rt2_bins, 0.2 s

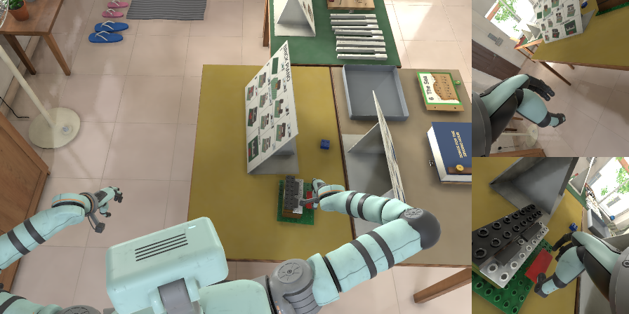R 411 -439 831, -3 10 -99, 95 -31 -7, 35, tips 13 7 93, 13 71 94, 5 37 63. L 448 201 959, 0 0 -100, -82 57 0, 39, tips 12 -13 104, 18 -65 105, 3 -65 105. Base. Camera -76 -69 2014, 50 -10 -86, -20 -98 0

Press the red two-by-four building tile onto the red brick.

0 128 128 127 128 128 128 163 129 129 128 128 126 128 128 128 128 128 128 128 128 128 128 131 128 128 128 128 128 128 128 128 128 128 128 128
